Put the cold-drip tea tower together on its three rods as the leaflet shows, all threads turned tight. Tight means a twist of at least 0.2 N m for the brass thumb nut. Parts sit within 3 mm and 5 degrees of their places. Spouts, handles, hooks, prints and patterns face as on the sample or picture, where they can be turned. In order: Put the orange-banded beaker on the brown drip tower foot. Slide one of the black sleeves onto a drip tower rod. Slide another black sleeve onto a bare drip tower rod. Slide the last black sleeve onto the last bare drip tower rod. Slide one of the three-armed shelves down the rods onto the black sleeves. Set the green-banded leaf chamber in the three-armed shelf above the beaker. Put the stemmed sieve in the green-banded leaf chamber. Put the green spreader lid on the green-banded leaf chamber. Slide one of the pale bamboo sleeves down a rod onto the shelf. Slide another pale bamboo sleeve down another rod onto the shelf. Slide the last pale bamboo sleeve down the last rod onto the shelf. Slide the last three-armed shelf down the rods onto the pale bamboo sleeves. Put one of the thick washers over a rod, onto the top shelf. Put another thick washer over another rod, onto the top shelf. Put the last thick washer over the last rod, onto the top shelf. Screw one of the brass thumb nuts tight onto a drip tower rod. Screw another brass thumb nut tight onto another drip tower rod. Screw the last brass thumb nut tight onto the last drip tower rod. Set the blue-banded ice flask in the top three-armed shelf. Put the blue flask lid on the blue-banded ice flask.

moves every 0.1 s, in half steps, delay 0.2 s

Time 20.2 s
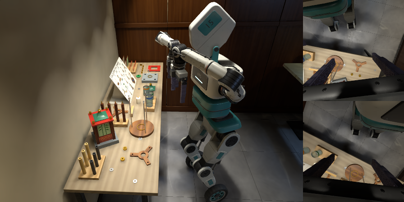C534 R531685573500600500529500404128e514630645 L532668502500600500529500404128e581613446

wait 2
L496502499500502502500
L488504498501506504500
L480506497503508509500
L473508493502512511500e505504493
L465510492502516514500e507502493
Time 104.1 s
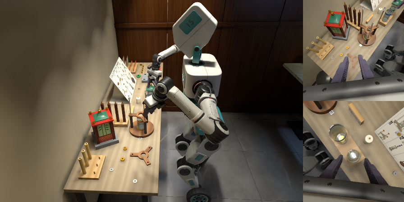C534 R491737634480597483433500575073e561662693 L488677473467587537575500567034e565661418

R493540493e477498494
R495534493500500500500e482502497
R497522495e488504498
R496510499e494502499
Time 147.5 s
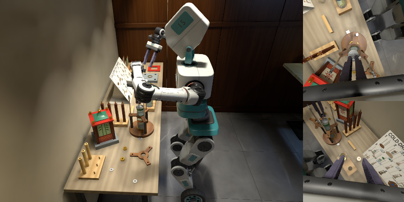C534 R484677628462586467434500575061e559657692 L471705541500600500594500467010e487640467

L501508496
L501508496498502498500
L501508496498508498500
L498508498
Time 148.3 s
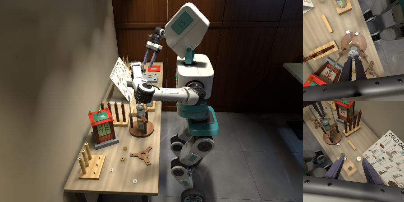C534 R484677628462586467434500575061e559657692 L471705541500600501595500469010e487640467

L498508502500506500500
L500506502500506500500
L500508502500500500500
L502508502500494500500
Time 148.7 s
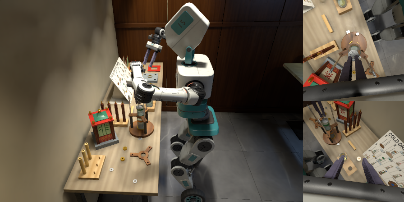C534 R484677628462586467434500575061e559657692 L471705541500600500594500467010e487640467

L504508503500494500500
L504506501
L504506499500504498500
L503508496500508498500
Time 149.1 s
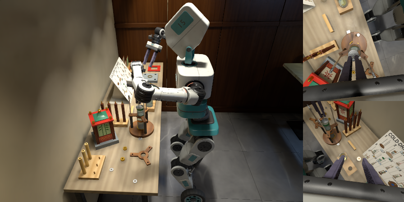C534 R484677628462586467434500575061e559657692 L471705541499600500595501470010e486639468

L503508494500502500500
L503508494500496500500
L501508494498494498500
L497508493
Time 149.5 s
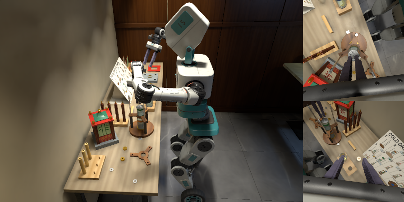C534 R484677628462586467434500575061e559657692 L472705541499600501595501468010e487640467

L497508495498502500500
L499508496500506500500
L498506498
L496508497498498500500
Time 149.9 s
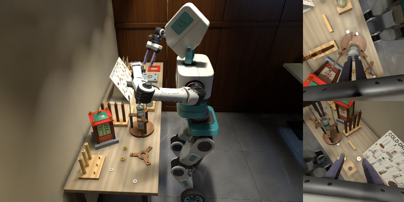C534 R484677628462586467434500575061e559657692 L471705540500600500595500467010e487640467

L496508499498494500500
L496508501
L496506501500500500500
L498508502500506500500
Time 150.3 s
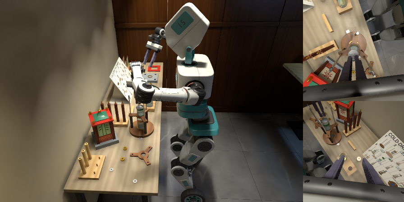C534 R484677628462586467434500575061e559657692 L471705541500600500595500469010e487640467

L500508502
L502506502500500500500
L501508504500494500500
L501508504500494500500
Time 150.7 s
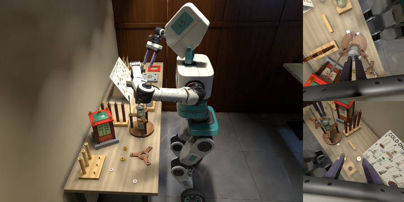C534 R484677628462586467434500575061e559657692 L471705541500600500595500467010e486640467

L504506503500500500500
L502506500500506500500
L502508500500506498500
L502508500500500498500
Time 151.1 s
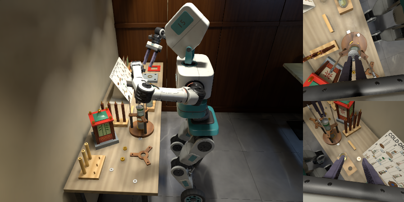C534 R484677628462586467434500575061e559657692 L471705541499600500595501468010e486640468

L504508499500494500500
L505506497500494500500
L503508496500498498500
L503508496500504498500
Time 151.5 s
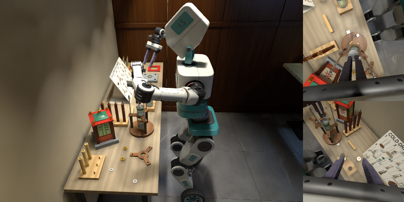C534 R484677628462586467434500575061e559657692 L472705541499600500595501470010e486640468

L503508496500508500500
L501506496498504500500
L501508494498496498500
L501508494500492498500
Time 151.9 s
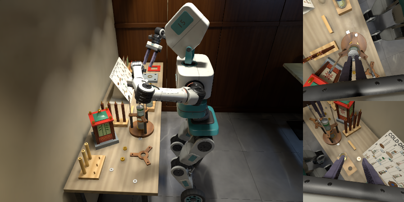C534 R484677628462586467434500575061e559657692 L472705541499600500594501467010e487640467

L499508496500496500500
L499508496498504500500
L499508496498508500500
L497506495
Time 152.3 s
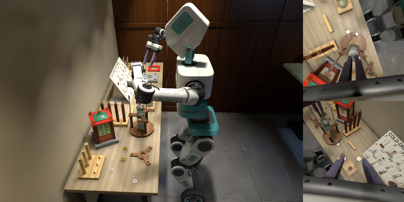C534 R484677628462586467434500575061e559657692 L472705541500600500595500468010e487640467

L496508497500498500500
L496508497500492500500
L496508499
L496506501498500500500
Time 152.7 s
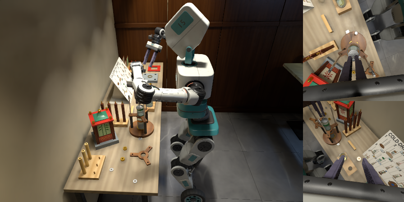C534 R484677628462586467434500575061e559657692 L471705540500600500595500469010e487640466

L496508501498506500500
L498508500500506500500
L498508500500500500500
L498506502500494500500
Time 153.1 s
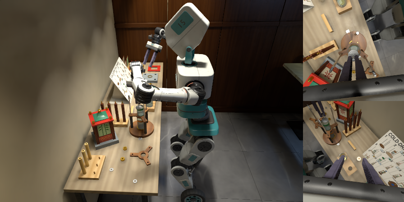C534 R484677628462586467434500575061e559657692 L471705540500600500594500467010e486641467

L497508504500492500500
L499508504500498500500
L500508502500506500500
L500506502500508500500
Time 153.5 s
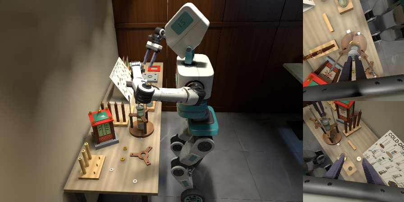C534 R484677628462586467434500575061e559657692 L471705541500600500595500470010e486640467

L500506502500502500500
L499508504500496500500
L502508502500492500500
L502508502500496498500
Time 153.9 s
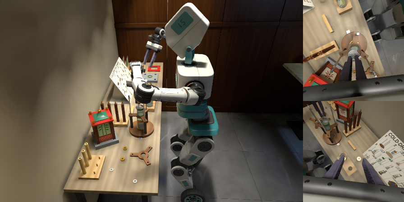C534 R484677628462586467434500575061e559657692 L471705541499600500595501468010e486640468

L502506502500504498500
L504508501500508498500
hold
L504506499500496500500
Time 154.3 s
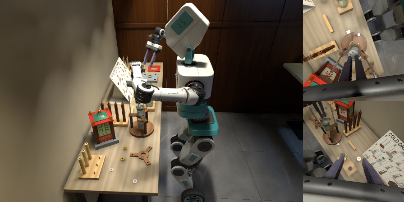C534 R484677628462586467434500575061e559657692 L471705542499600500594501467010e486640468

L505508497500492500500
hold
L503508496500502498500
L503508494500508498500
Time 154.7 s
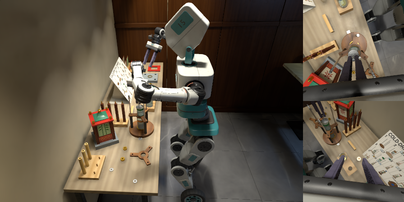C534 R484677628462586467434500575061e559657692 L471705541499600500595501470010e486640468

hold
L501508496
hold
hold
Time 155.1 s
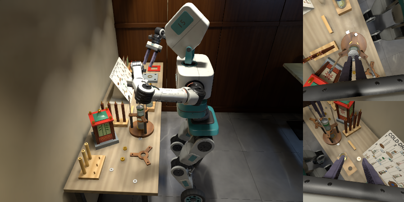C534 R484677628462586467434500575061e559657692 L472705541499600501594501466010e486641467

L498498498498498500500
L500490498498496500500
L500482500
L500482500
L500490500
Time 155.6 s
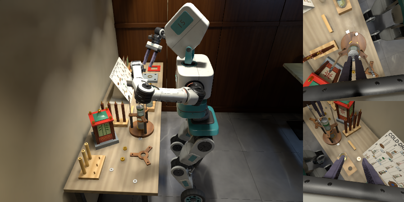C534 R484677628462586467434500575061e559657692 L472703541500600500595500468010e487640467

L500496500
hold
hold
hold
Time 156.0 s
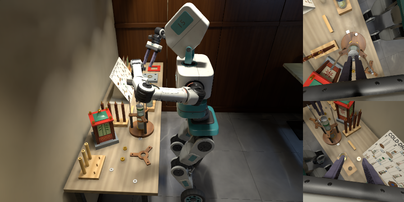C534 R484677628462586467434500575061e559657692 L472702541500600500595500468010e487639467

L501502504
L505506509
L507510509
L507512509
L503512505
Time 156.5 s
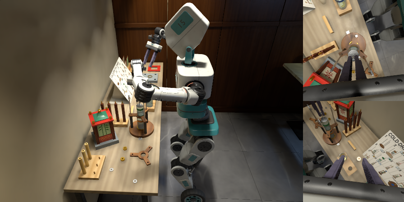C534 R484677628462586467434500575061e559657692 L472703542500600500595500468010e486639468

L502512502
L500512500
L500512500
hold
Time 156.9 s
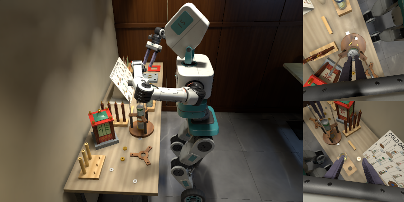C534 R484677628462586467434500575061e559657692 L473706543500600500595500468010e486640469

L500502500
hold
hold
L500516500
L500530500
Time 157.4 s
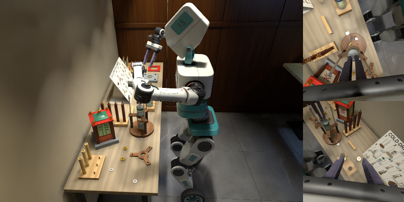C534 R484677628462586467434500575061e559657692 L473707543500600500595500468010e486641469

L500540500
L498542500
L500542500
L500538500
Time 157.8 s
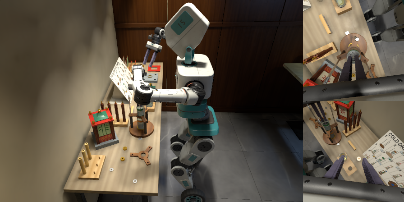C534 R484677628462586467434500575061e559657692 L473715543500600500595500468010e484645469

L500528500
L500516500
hold
hold
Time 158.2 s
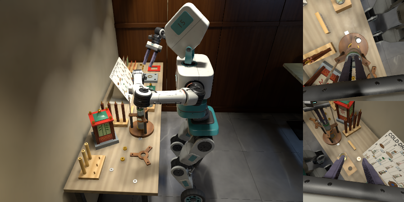C534 R484677628462586467434500575061e559657692 L473721543500600500595500468010e484648469

R498510514500504500475 L500502500500500500510
R494520532500510502500 L500500500500500500505
R488534555497516504500 L500486500
R485544575497522504500 L500464500500498500500
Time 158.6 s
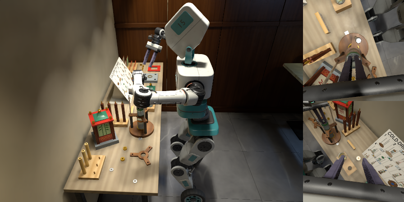C534 R484679631461586468436499577061e561659692 L473721543500600500595500468010e484648469

R483552586497526504500 L500438500504490499500e512468490
R482554590497528506500 L500418498509480497500e518462479
R482556590497528506500 L500408490513474496500e524466466
R482556590499528506500 L501408480515470496500e530472455
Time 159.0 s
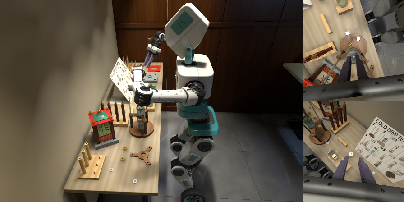C534 R480690649453584474451500587036e574667692 L473708543500600504597500476015e486642466

R482556590499530506500 L501416470517468497500e536478445
R482554590499530506500 L503426460516466499500
R482554590501528504500e528514491 L503438446516466499500
R482554590501528504500e519512493 L503448436516468501500
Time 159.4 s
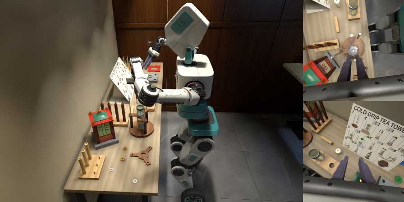C534 R476702669444581483471500596036e584671689 L473690536500599516600500500015e494637455

R482554590499528506500e515506495 L501460423516468501500
R482556590499528506500e513504496 L503470415516468503500
R482556592501528506500e504500499 L502480405514468502500
R484556593501530506500e496496501 L503488399513470504500
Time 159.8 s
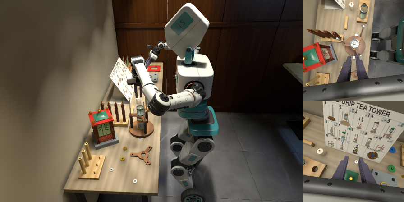C534 R472715689439579495492500600036e587673688 L474680520493596528597500525015e509641437

R482556590501530506500e489494504 L504494397513470504500
R482554590503528507500e485496505 L504496395511470504500
R482554592503528507500e476492508 L504496395511470506500
R480554592501528506500e466492510 L504494397511472508500
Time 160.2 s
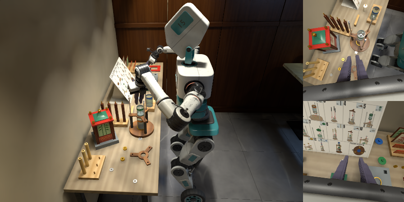C534 R468727709436577509513500599036e585672689 L475678497482592535589500546015e530651422

R482556590501530504500 L502496407509474508500
R482554590503530505500 L500496421507478505500
R482554592503528507500 L499498445506484503500
R480552590503528507500 L502500468504490503500
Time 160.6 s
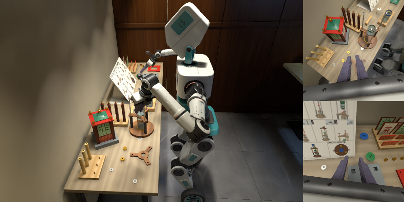C534 R465740729437574523534500594036e576669691 L475677477469587538578500563015e548660417

R482548580503526505500 L500500486
R484540566503522505500
R488526545502516502500e449498499
R492514525502508502500e470506497
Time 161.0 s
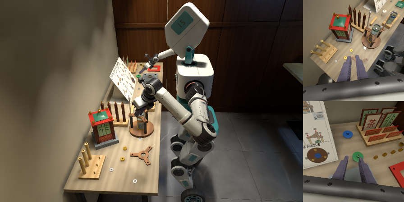C534 R462750747440571536551499586036e561665692 L475677473467586538575500566015e552662417

R496506513e486504500
R497500506500502500500e492500499
Re496500499
hold
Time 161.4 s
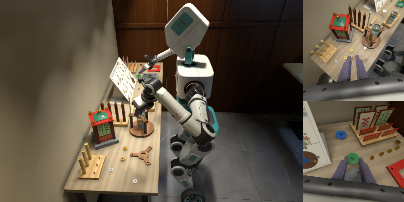C534 R461752750440570539554499584036e557666692 L475677473467586538575500566015e551663417

hold
R493510503
R486520508
R477526514
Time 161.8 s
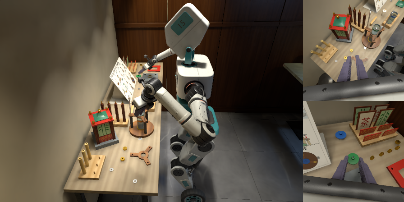C534 R460753750441571539554499584036e555666692 L476677473467586538575500566015e551663417

R475530518
R477528516
R483522513498502500500
R488514508
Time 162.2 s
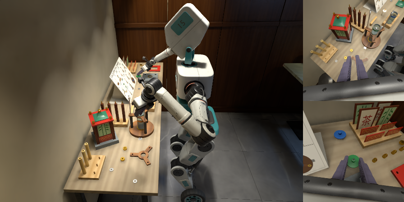C534 R455759753441571539554499584036e545669691 L475677473467586538575500566015e551663417

hold
R498502502
hold
hold
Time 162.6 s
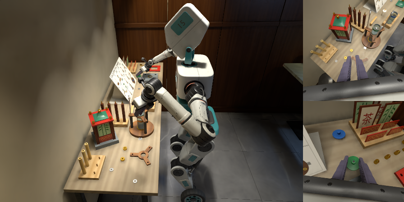C534 R453761754441571539555500584036e543672690 L475677473467586538575500566015e551663417

R500500500500500500464
hold
hold
hold
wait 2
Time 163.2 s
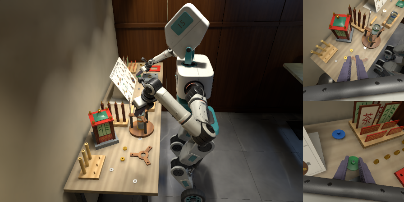C534 R453761755441571539555500584015e543672690 L475677473467586538575500566015e551663417

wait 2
R500488500500498500500
R500474498500494500500
R501454492500486500500
R499436484500476502500
